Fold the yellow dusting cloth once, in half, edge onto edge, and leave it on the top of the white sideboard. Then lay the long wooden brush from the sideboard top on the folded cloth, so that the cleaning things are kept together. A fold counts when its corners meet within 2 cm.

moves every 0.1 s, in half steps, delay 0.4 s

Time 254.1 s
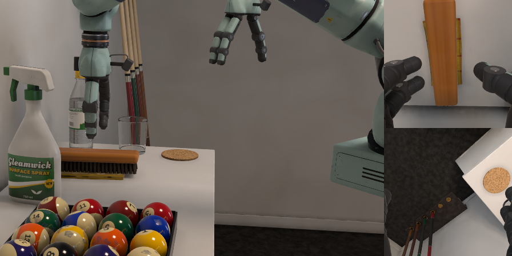C513 R533534632500600500426500432152t500408677i515590678m485590678e617450609 L446565555499600500503500400071t500547676i515454678m485454678e511464499

L508486490
hold
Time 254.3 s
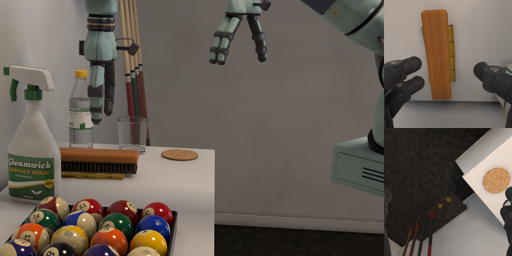C513 R533534632500600500426500432152t500408677i515590678m485590678e617450609 L449557551499600500503500400071t500547676i515454678m485454678e515459495

hold
hold
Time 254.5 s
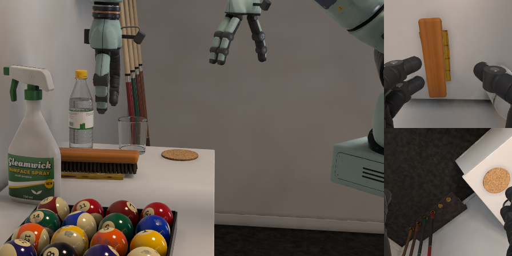C513 R533534632500600500426500432152t500408677i515590678m485590678e617450609 L452552549499600500503500400071t500547676i515454678m485454678e518456493

hold
hold
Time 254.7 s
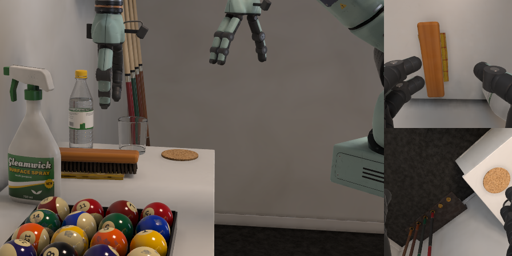C513 R533534632500600500426500432152t500408677i515590678m485590678e617450609 L453551548500600500503500400071t500547676i515454678m485454678e518456493

hold
hold
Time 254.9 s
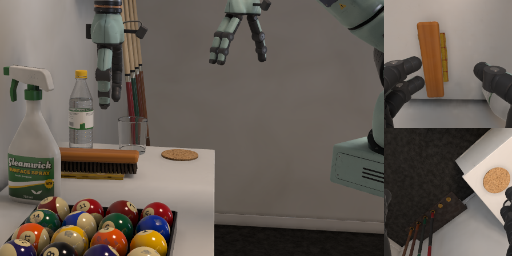C513 R533534632500600500426500432152t500408677i515590678m485590678e617450609 L452551548500600500503500400071t500547676i515454678m485454678e518456493

hold
hold
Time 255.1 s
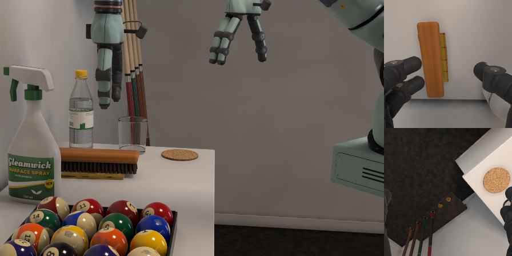C513 R533534632500600500426500432152t500408677i515590678m485590678e617450609 L452551548500600500503500400071t500547676i515454678m485454678e518456493

hold
hold
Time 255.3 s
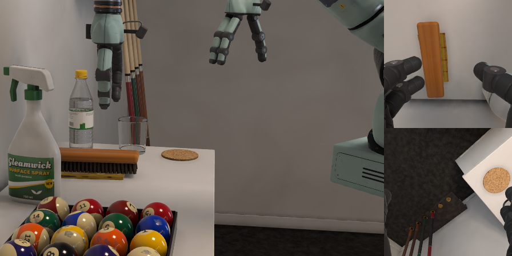C513 R533534632500600500426500432152t500408677i515590678m485590678e617450609 L452551548500600500503500400071t500547676i515454678m485454678e518456493

hold
hold
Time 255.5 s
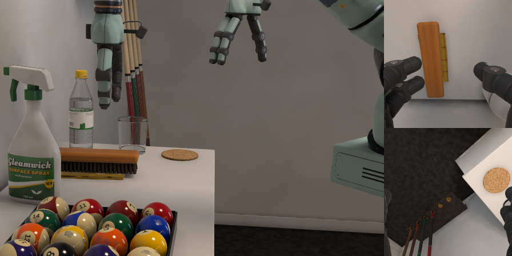C513 R533534632500600500426500432152t500408677i515590678m485590678e617450609 L452551548500600500503500400071t500547676i515454678m485454678e518456493

done
